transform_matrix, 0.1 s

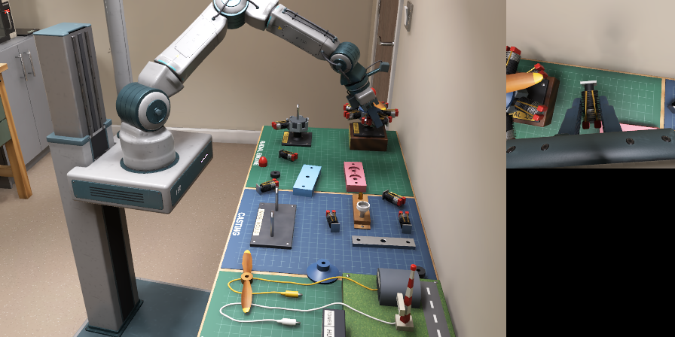R 663 293 951, 46 17 -87, 36 -93 0, 25. Base. Camera 692 -1147 1530, -24 85 -47, 96 27 -1
matrix: 0.813 0.358 0.458 0.663 0.314 -0.934 0.172 0.293 0.489 0.004 -0.872 0.951; gripper: 0.025
base: 0.000 0.000 0.000

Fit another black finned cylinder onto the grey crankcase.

matrix: 0.758 0.500 0.419 0.625 0.439 -0.866 0.239 0.304 0.482 0.003 -0.876 0.969; gripper: 0.000
